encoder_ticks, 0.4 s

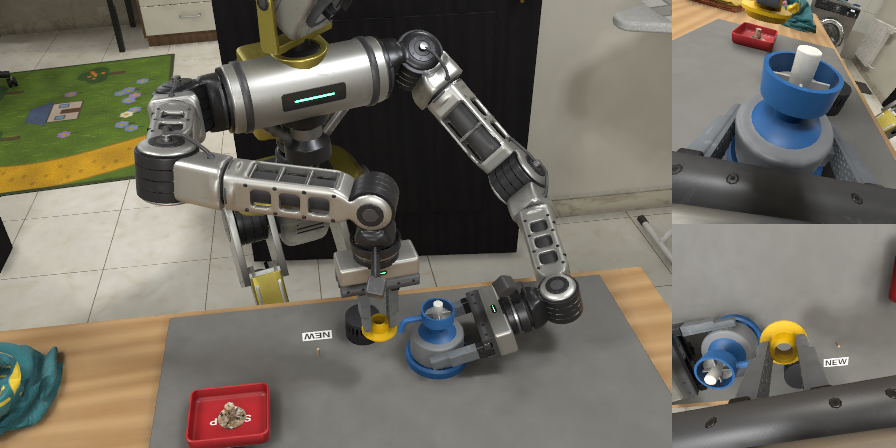R joints 100 16 -101 77 -79 84 -111, 499 -47 142, 0 0 -100, -16 -99 0, 26. L joints 48 24 -49 57 122 -83 87, 483 50 48, -26 -92 -29, -96 27 0, 84. Torso joints 331. Base. Camera 1223 -329 866, -78 25 -58, 34 94 -6
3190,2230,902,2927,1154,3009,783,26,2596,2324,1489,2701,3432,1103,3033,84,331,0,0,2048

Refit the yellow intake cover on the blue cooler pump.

3215,2089,941,2815,1184,3059,768,0,2595,2323,1488,2698,3431,1102,3032,74,331,0,0,2048
